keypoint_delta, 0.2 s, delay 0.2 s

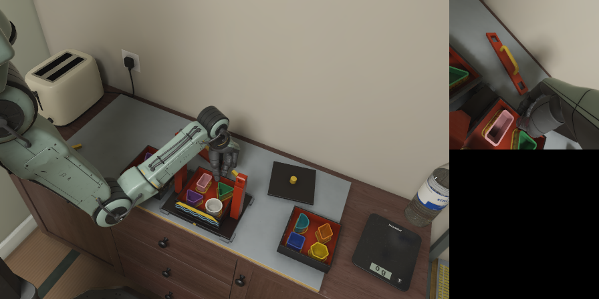R 47 917 753, 0 93 -37, 40 34 85, 1, tips 21 46 148, 31 66 150, 9 66 150, -14 51 67. Base. Camera 1798, 5 72 69, 100 -7 0

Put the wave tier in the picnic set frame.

R499502501502502504498499497t501526489i498488496m498487493r500500500 B500500500
